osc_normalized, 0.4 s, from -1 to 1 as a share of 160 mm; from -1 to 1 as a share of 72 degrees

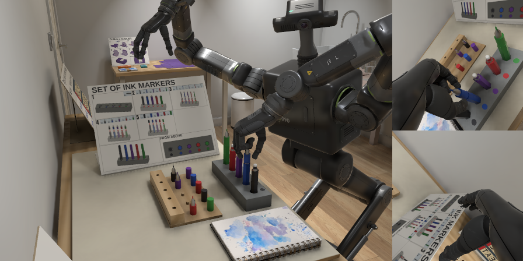R 449 -340 372, 0 0 -100, 100 0 0, 96, tips 15 -12 123, 21 106 124, 4 106 125, -13 107 122, -28 104 102. L 413 83 140, -1 0 -100, -74 67 0, 12, tips 15 -28 124, 15 -66 125, 7 -44 74, -10 -41 66, -21 -40 59. Base. Camera 1026 709 536, -54 -77 -35, -81 58 -2

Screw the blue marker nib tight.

[0.000, 0.004, 0.001, 0.000, 0.000, 0.000, -1.00, 0.000, 0.000, 0.000, 0.000, 0.000, 0.000, 0.000, 0.000, 0.000, 0.000, 0.000, 0.000, 0.000, 0.000, 0.000, 0.004, 0.005, -0.004, 0.003, 0.005, 0.399, 0.75, 0.000, 0.000, 0.000, 0.000, 0.000, 0.000, 0.000, 0.000, 0.000, 0.000, 0.000, 0.000, 0.000, 0.000, 0.000, 0.000, 0.000, 0.000]
